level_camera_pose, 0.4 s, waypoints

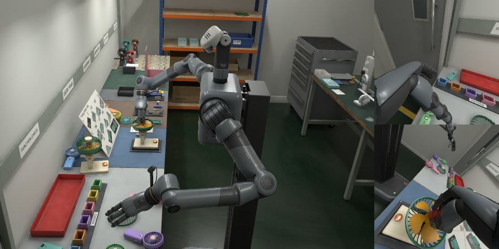R -228 939 1961, 0 100 0, -10 0 -100, 20, tips 16 28 123, 25 64 124, 6 65 124, -13 40 60. L -203 894 1070, -43 76 48, 74 -1 67, 96, tips 17 13 122, 29 -106 123, 6 -107 125, -18 -107 121. Base. Camera 1128, 2 44 90, 100 -4 0
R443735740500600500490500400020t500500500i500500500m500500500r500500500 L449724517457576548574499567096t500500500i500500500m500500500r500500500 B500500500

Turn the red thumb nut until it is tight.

R443735740500600500416500446005t502514496i500494498m500495498r500502497
